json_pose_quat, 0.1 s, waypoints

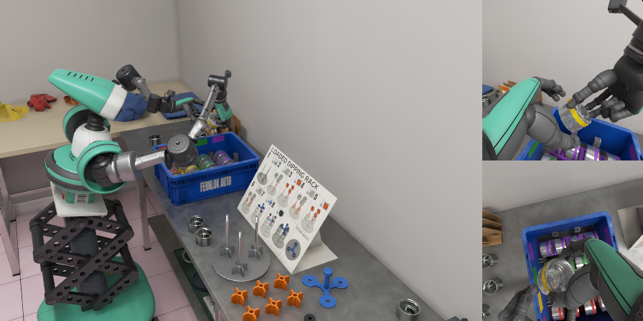R 584 -65 279, -27 66 -70, 65 -41 -64, 60, tips 15 9 124, 24 84 125, 6 85 125, -10 43 56, -22 42 51. L 539 -38 290, 64 -41 -65, -72 -61 -32, 74, tips 15 -2 125, 24 -92 125, 6 -91 126, -10 -40 66, -22 -39 60. Base. Camera -100 -1698 1059, 39 78 -49, 90 -44 1
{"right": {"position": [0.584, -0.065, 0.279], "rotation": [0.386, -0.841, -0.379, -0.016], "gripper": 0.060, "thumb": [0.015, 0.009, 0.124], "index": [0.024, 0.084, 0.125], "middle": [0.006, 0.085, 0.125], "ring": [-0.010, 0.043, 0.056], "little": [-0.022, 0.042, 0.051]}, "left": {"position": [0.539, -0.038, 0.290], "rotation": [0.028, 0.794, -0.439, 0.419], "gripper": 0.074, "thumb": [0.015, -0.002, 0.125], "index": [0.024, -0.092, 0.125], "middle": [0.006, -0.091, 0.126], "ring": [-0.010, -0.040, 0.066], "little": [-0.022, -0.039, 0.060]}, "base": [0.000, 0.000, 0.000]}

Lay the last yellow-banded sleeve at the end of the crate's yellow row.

{"right": {"position": [0.584, -0.065, 0.280], "rotation": [0.381, -0.842, -0.380, -0.016], "gripper": 0.045, "thumb": [0.016, 0.028, 0.123], "index": [0.023, 0.074, 0.125], "middle": [0.006, 0.076, 0.123], "ring": [-0.011, 0.044, 0.055]}, "left": {"position": [0.554, -0.041, 0.280], "rotation": [0.027, 0.794, -0.439, 0.420], "gripper": 0.075, "ring": [-0.010, -0.040, 0.065]}}
